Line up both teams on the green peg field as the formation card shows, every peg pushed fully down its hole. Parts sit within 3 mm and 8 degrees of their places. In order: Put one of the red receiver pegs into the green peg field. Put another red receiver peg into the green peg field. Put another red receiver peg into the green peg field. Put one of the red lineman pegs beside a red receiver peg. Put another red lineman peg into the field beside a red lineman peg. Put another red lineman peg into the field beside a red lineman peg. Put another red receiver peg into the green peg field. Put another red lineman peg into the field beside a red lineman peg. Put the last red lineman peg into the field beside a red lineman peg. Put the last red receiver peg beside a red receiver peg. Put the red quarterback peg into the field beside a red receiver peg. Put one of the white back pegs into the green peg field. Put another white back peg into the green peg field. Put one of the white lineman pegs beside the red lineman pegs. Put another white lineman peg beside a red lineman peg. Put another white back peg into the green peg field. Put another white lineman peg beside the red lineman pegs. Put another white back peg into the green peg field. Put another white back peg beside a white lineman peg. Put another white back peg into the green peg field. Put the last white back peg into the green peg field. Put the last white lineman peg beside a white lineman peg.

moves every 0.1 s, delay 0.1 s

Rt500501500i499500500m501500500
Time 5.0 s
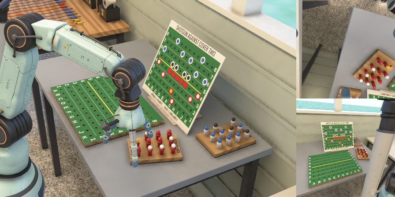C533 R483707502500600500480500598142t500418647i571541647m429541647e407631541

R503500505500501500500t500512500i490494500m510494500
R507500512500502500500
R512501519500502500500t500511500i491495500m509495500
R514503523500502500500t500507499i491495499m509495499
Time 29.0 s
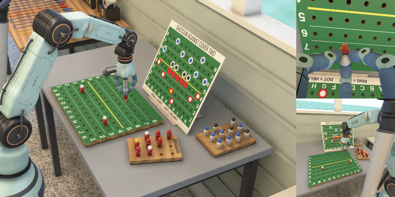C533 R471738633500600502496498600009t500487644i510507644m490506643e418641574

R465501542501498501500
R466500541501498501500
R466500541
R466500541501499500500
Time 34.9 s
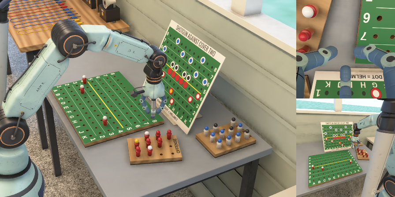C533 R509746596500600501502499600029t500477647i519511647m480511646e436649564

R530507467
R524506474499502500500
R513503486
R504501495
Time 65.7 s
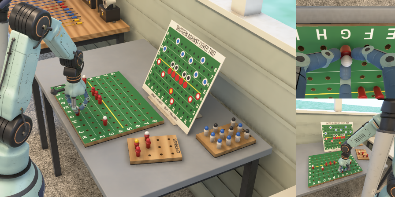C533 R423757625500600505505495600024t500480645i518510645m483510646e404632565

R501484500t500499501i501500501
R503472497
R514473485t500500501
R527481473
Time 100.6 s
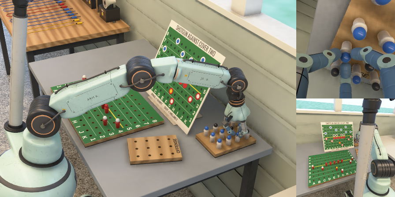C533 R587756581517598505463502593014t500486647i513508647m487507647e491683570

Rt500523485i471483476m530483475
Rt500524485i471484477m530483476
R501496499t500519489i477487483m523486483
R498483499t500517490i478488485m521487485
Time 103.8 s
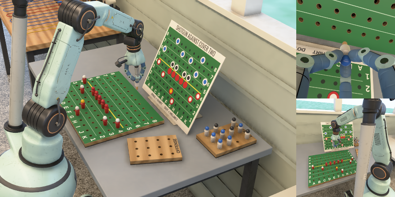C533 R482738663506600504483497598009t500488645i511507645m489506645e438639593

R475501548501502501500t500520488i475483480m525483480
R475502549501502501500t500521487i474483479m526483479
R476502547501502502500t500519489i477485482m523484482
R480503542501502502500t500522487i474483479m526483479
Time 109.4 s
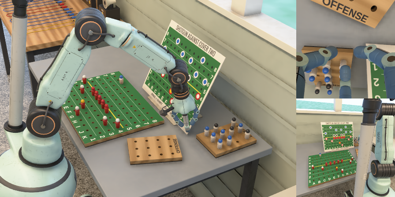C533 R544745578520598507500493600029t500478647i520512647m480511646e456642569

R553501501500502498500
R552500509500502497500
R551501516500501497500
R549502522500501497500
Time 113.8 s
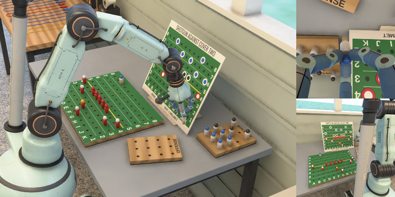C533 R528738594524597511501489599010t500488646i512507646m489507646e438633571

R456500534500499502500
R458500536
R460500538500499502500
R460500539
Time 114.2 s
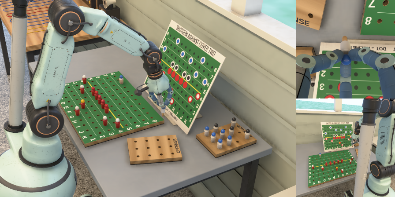C533 R509738609522597511500489599010t500488646i512507646m489507646e429630570

R461500540501499502500
R462500542501499502500
R463500543500499502500
R463500544500499502500
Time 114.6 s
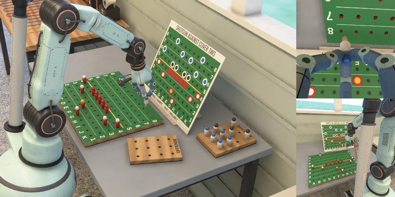C533 R490738628521597511499489599010t500488646i512507646m489507646e426629571

R464500544501499502500
R466500545501499502500
R467500545
R467500546500499502500
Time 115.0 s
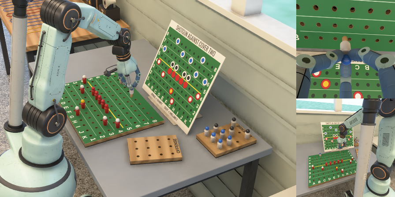C533 R477737645519598511498489599010t500488646i512507646m489507646e428630576

R467500546
R468501546501499502500
R469501546
R469500546501499502500
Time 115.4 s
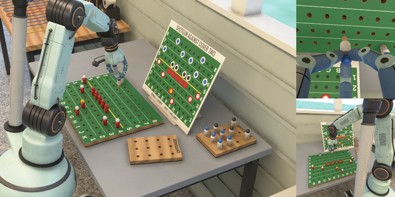C533 R461737667517598511498489599010t500488646i512507646m489507646e429634588

R469500547t499518489i476488483m524484481
R470501547500499501500t499520489i474487482m525483480
R471502547500499501500t499521488i473486481m527482479
R472503546501499502500
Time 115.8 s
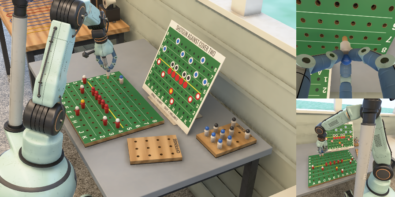C533 R450738685516598511497489599010t500488646i512507646m489506646e427640603

R476503539
R481503531501499501500
R489502517t499518490i476488484m524484482
Rt499514493i481491489m519487487
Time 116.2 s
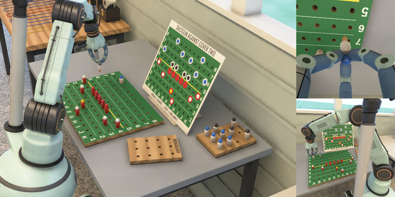C533 R440739701514598512496489599010t500488646i512507646m489506646e425646613

R500499500t499514493
Rt499514493i482492489
Rm519488487
R501502500503500495500
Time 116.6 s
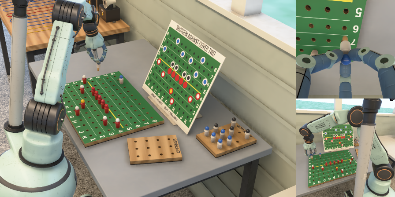C533 R440739701514598512496488599010t500487646i512507646m489506646e425646613

R501505500506500491500
R499515500505500493500
R499524500502500497500t499513493i483492490m518488488
R500528500
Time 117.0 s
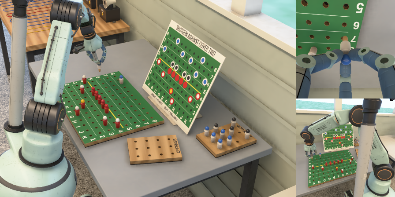C533 R440745702522596518494483598010t500487646i512507646m489506646e424646613

R501528499
R500528499
R500529500
R500519500
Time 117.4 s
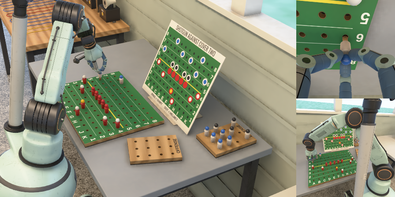C533 R440755702523596518494482598010t500488646i512507646m488506646e424649617

R501511500t499516491i480489487m522486484
Rt500519489i477485483m526486482
Rt500522487i473483479m529484478
R501508500t500517490i479487485m523487484
R501504500t500506497i492495496m508495496
R501500500t500499500i501500500m499500500
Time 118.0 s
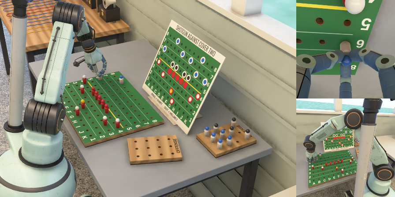C533 R440756701522596519494482598010t500489645i512508646m488507646e424649617

Rt500496500i503501500m497501500
R501500500t500495500i504503500m496502500
Rt500491500i507504500m493504500
Rt500491501i507504501
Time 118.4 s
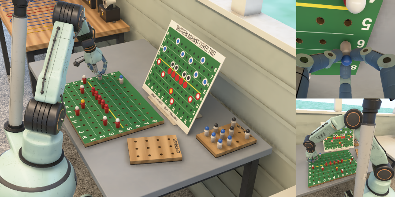C533 R440756701522596518494483598018t500484645i515510646m485508646e424649617

Rt500494501i504501501m496503500
R500497500t500498501m499501500
R501484498
R504471493
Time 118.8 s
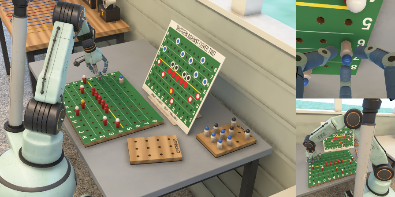C533 R440755701523596518494483598030t500477646i520512647m480511646e424648616

R511473477
R519484460
R524493452500501501500
R526497450
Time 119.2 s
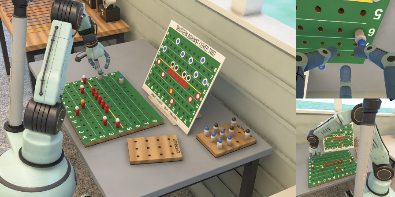C533 R447746687522596519495482598029t500477647i520511647m480511646e426640602

R526500451500501500500
R525500452
R526500452500501500500
R527500451
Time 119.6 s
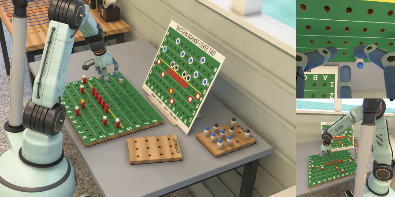C533 R457746668522596519496481598029t500477647i520511647m480511646e428633586

R527500452500501500500
R528500453
R529500453500501500500
R530499454
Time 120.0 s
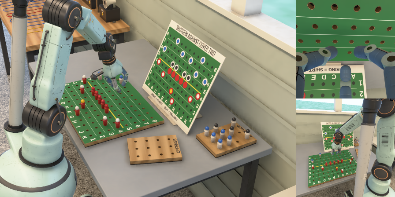C533 R469746647522596520497480598029t500477647i520511647m480511646e426630574

R531499455500501500500
R532500454
R533500455500500500500
R534500456500500500500
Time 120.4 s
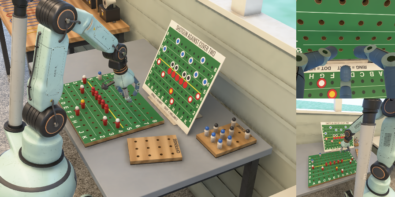C533 R482746628521595521498479598029t500477647i520511647m480511646e423628568

R536500457500501500500
R537500458
R538501460
R539501462500501500500
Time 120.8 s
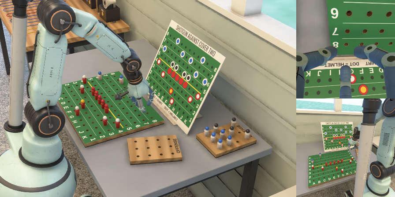C533 R500745607521595522498478598029t500477647i520511647m480511646e426629568

R542501464
R544500465
R546500469
R547501473500501500500
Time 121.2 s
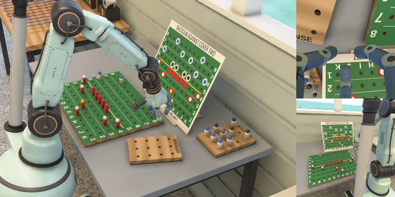C533 R516745594520595522499478597029t500477647i520511647m480511646e438632569

R549501477
R551501481
R554500488500501499500
R555500496501501499500
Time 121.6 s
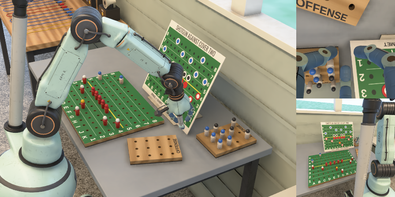C533 R541745584520595522500477597029t500477647i520511647m480511646e454640568

R554500504
R553501510501501500500
R552501517
R549502523
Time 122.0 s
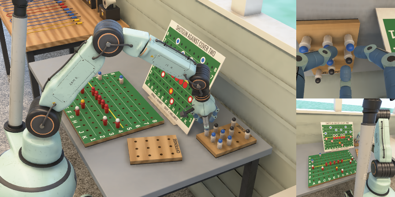C533 R561746586520595523502476597029t500477647i520511647m480511646e471653569

R546504529
R543505532501501499500
R536506530
R527506525
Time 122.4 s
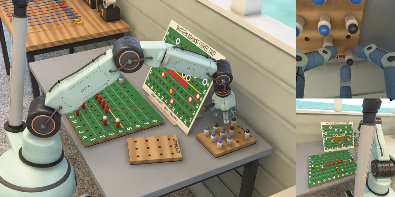C533 R582748600519595523502476597029t500477647i520511647m480511646e485672574

R515503514
R505501505501500499500
hold
hold
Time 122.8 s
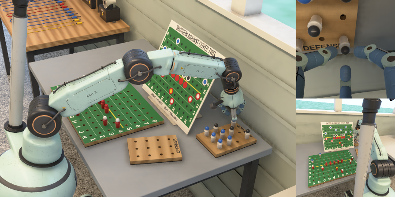C533 R586749603520595524502475597029t500477647i520511647m480511646e488678575

hold
hold
R504508503
R506517505t500506500i495497500m505497500
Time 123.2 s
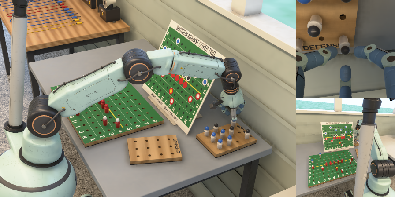C533 R586750604520595524502475597029t500477647i520511647m480511646e489679575

R505519505t500512500i490494500m510494500
R503513504t500509500i492496500m508496500
R502507502t500504498i494497497m505497498
Rt500507496i490494494m510494494
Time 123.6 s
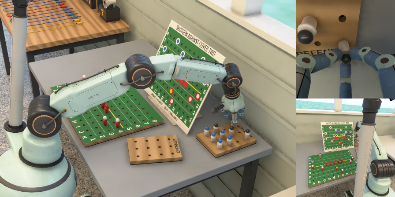C533 R588756605520595524502475597013t500486646i513508646m487508646e490684576

Rt500511494i484491491m515491491
Ri485492492
R499498500m514493492
R498484498
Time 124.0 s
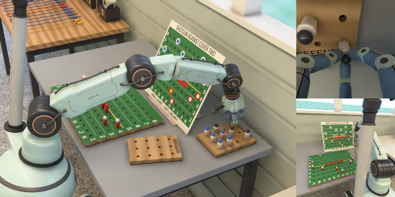C533 R588756605520595524502475597011t500487645i512507646m488507646e490684576

R497472496
R497477496
hold
hold
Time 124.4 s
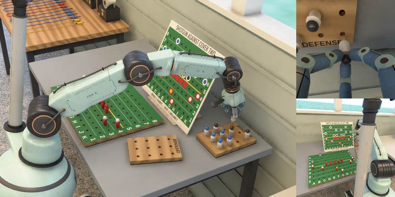C533 R587748604521595524502475597011t500487645i512507646m488507646e489680575

hold
R493483490t500512494i483490489m517491490
R484468479500500501500t500520488i473485480m527485481
R474471470t500524484i469483474m531483475
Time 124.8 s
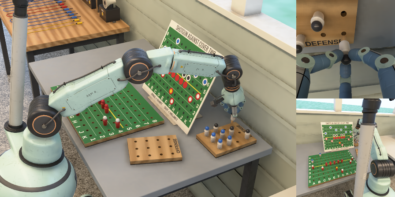C533 R584741600520595524502475597010t500488645i512506646m488506645e485673573

R466487466499500501500
R460495467t500523485i469483475
R456498472499500501500t500523485i469483474
R452500480499500502500m531483475
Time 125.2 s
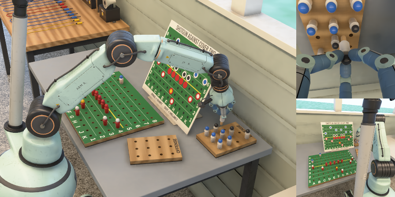C533 R565737585520595523503476597009t500488645i512506646m488506645e471654568

R449500486
R447500494499500502500
R447500501
R448500509499500502500
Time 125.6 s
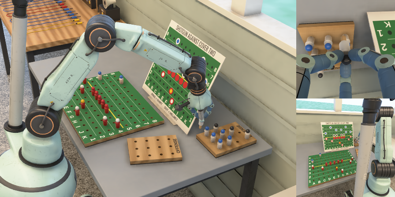C533 R544737583519596523503476597009t500488645i512506646m489507645e455640567

R449500515
R450500520499500502500
R452500523
R454500526500499502500
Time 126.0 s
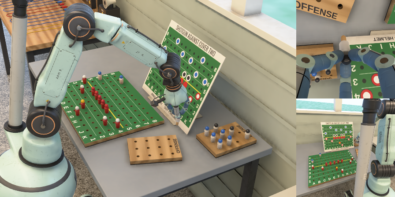C533 R523738591518596521504478597009t500488645i512506646m489507645e438632569

R455500529500499502500
R456500531
R457499532499500502500
R459499533
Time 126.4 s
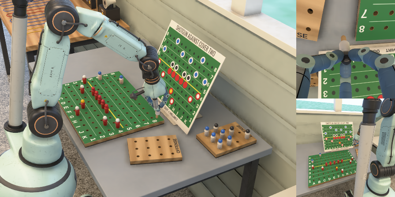C533 R504737604516597521504479598009t500488645i512506646m489507645e426629568

R460500535
R460500536
R461500537500500502500
R462500538
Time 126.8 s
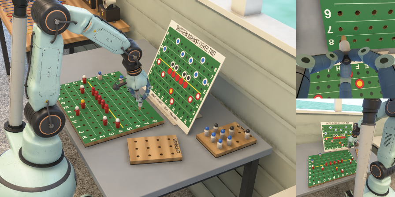C533 R484738621515597520504480598009t500488645i512506646m489507645e420627565

R463500539i468483473m531483474
R463500540500499502500
R463500540
R464500541
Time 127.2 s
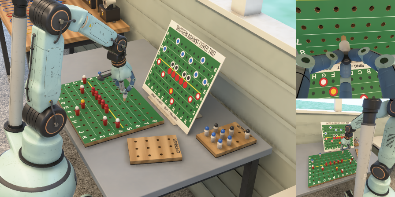C533 R470738636514597519504480598009t500488645i512506646m489507645e421627565

R464501542500500501500
R466502542500500502500
R467502541
R472503535
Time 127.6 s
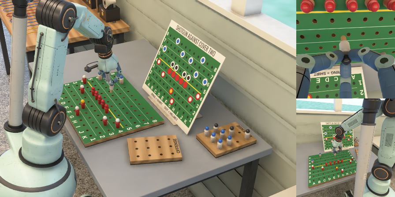C533 R455738654513597519504481598009t500488645i512506646m489507645e424629573

R478503528500500501500
R488502516
R496501505500499501500
hold
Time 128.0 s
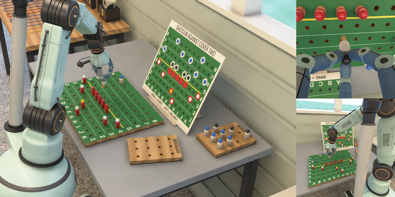C533 R449739661512598518504481598009t500488645i512506646m489507645e425630579

hold
R500502499503500493500
R499506498506500487500
R497515499505500490500
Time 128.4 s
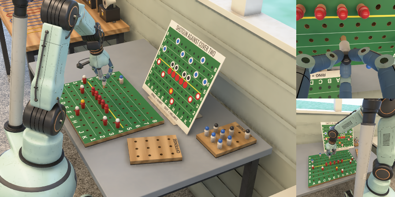C533 R449741661522595524501476597009t500488645i512506646m489507645e424630578

R498524500
R500528501
R501527500
R500528499
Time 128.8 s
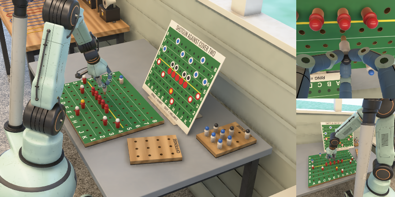C533 R449751661524594524501475597009t500488645i512506646m489507645e426632584

R500528499
R500520499t500522486
hold
Rt500522486i469481474
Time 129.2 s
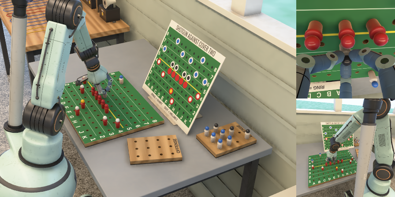C533 R449757661524594525501474597009t500490644i511508645m488507645e427633588

hold
Rt500517490i475485482m525485483
R502504500t500506497i491494495m509495495
R502501500t500499500i501500500m499500500
R501500501t500497500i503502500m498501500
Rt500495500i504502500m496502500
